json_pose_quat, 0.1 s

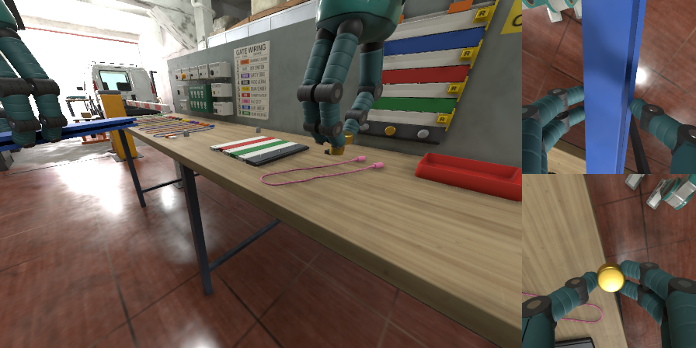R 416 -94 1015, 1 0 -100, -57 82 -1, 20, tips 0 -19 145, 12 19 146, -12 18 146. L 415 274 1017, 0 -2 -100, 29 96 -1, 42, tips 0 30 145, 12 -30 146, -12 -30 146. Base. Head 0 24. Camera 198 -2 1056, 92 0 -40, 0 -100 0
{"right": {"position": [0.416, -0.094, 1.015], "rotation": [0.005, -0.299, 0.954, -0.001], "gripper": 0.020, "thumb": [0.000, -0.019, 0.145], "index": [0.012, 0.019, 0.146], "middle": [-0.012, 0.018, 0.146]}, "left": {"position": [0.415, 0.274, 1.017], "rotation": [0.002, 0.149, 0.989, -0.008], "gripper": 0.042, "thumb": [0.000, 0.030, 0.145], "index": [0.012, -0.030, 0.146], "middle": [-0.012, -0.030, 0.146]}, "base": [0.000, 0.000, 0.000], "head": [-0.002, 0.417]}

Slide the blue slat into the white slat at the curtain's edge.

{"right": {"position": [0.418, -0.093, 1.015], "rotation": [0.004, -0.299, 0.954, -0.002], "gripper": 0.005, "thumb": [0.000, -0.009, 0.142], "index": [0.012, 0.012, 0.144], "middle": [-0.012, 0.010, 0.144]}, "left": {"position": [0.416, 0.276, 1.016], "rotation": [0.001, 0.149, 0.989, -0.009], "gripper": 0.028, "thumb": [0.000, 0.004, 0.137], "index": [0.012, -0.009, 0.140], "middle": [-0.012, -0.007, 0.139]}, "base": [0.017, 0.020, -0.060], "head": [-0.005, 0.417]}
